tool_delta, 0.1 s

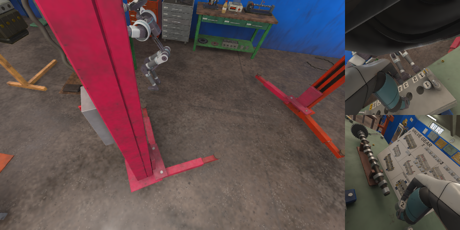R -1001 1064 2538, -4 100 8, -90 0 -44, 13, tips 22 35 153, 23 81 155, 9 56 79. L -861 954 2171, 0 100 10, -100 0 9, 27, tips 21 -25 153, 22 -91 155, 9 -54 92. Base. Camera 1148, 5 80 60, 100 -6 0

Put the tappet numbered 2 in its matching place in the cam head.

R535519467502500508487t501510498i502489497m500499501 L546511487500500490501t500500500i500501500m500500500 B500500500
